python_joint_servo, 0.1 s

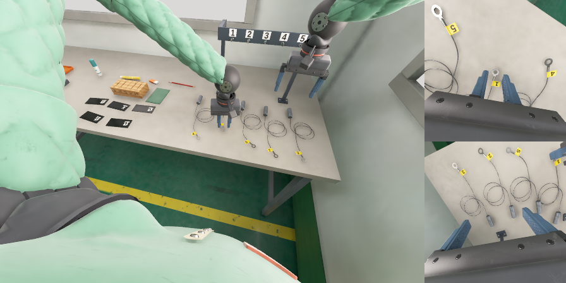R joints 139 21 -143 114 129 -53 57, 688 -90 191, 0 0 -100, 0 100 0, 110. L joints -58 145 43 128 96 -53 99, 586 135 37, 0 0 -100, -32 95 0, 30. Torso joints 590. Camera 132 26 521, 57 21 -79, 34 -94 0
right.servo_j([2.431, 0.371, -2.489, 1.983, 2.253, -0.918, 0.991])
right.gripper.move(0.110)
left.servo_j([-1.007, 2.537, 0.756, 2.238, 1.677, -0.933, 1.732])
left.gripper.move(0.030)
torso.move(0.590)

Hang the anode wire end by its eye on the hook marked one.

left.servo_j([-1.027, 2.547, 0.742, 2.230, 1.650, -0.915, 1.752])
